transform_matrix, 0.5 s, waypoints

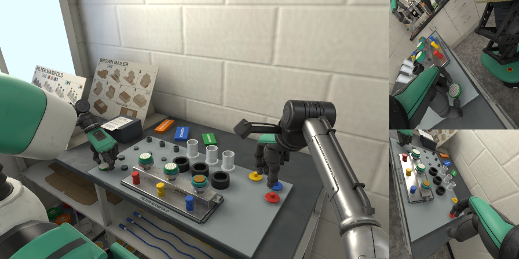R 493 -259 186, 1 0 -100, 75 66 0, 34, tips 15 22 124, 24 71 126, 6 72 125, -10 40 66, -22 39 60. L 442 309 13, 0 1 -100, 5 100 1, 29, tips 16 -16 107, 16 -78 108, 7 -43 74, -10 -40 66, -22 -39 59. Base. Camera -6 -434 564, 71 54 -45, 59 -80 -2
right matrix: -0.664 0.748 0.006 0.493 0.748 0.664 -0.002 -0.259 -0.006 0.003 -1.000 0.186; gripper: 0.034; thumb: 0.015 0.022 0.124; index: 0.024 0.071 0.126; middle: 0.006 0.072 0.125; ring: -0.010 0.040 0.066; little: -0.022 0.039 0.060
left matrix: -0.999 0.051 0.001 0.442 0.051 0.999 0.005 0.309 -0.001 0.005 -1.000 0.013; gripper: 0.029; thumb: 0.016 -0.016 0.107; index: 0.016 -0.078 0.108; middle: 0.007 -0.043 0.074; ring: -0.010 -0.040 0.066; little: -0.022 -0.039 0.059
base: 0.000 0.000 0.000

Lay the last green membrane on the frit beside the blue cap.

right thumb: 0.015 0.023 0.124; index: 0.024 0.071 0.125; middle: 0.006 0.071 0.125; little: -0.021 0.040 0.059
left matrix: -0.999 0.051 0.002 0.442 0.051 0.999 -0.004 0.309 -0.002 -0.004 -1.000 0.013; gripper: 0.019; thumb: 0.017 -0.022 0.107; index: 0.017 -0.069 0.107; ring: -0.010 -0.041 0.064; little: -0.021 -0.039 0.059
